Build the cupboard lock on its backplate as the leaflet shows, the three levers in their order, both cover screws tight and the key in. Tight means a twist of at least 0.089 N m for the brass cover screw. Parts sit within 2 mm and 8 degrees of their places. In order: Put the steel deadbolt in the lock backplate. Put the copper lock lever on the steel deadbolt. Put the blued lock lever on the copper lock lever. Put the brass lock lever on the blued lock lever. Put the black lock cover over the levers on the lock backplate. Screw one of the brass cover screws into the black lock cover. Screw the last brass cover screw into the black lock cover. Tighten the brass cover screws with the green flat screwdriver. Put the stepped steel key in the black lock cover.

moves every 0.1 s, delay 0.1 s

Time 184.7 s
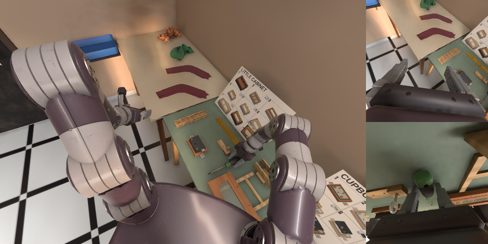C554 R572716338457588480542499409044e585605317 L452643370517566573596505474094e455542301

hold
R500495499
R500489500
R499480501
R498473503502500501471
R496477508514501502500
R495484513526503502500
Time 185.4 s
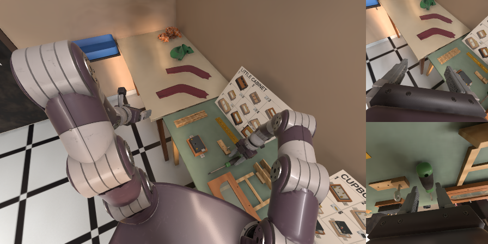C554 R571707339456589484541504409026e584595315 L452643370517566573596505474094e455542301

R497488515531505498500
R499490515532506493500e493482475 Le500500501
R501491514528507487500e481488470 Le500500502
R503490513522509480500
R503489513516510476500
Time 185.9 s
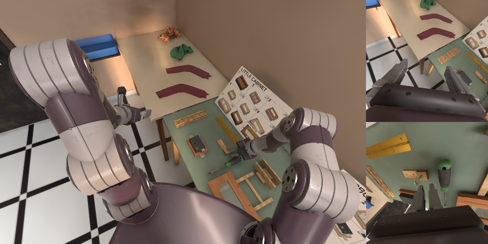C554 R570700348470589535537545419015e577585301 L452642370516566573596505474094e454541301

R502489512502510473500
R501489510489510473500
R499491508485506483500e475486525 Le500500501
R498495505486502494500
R499498502487500500500
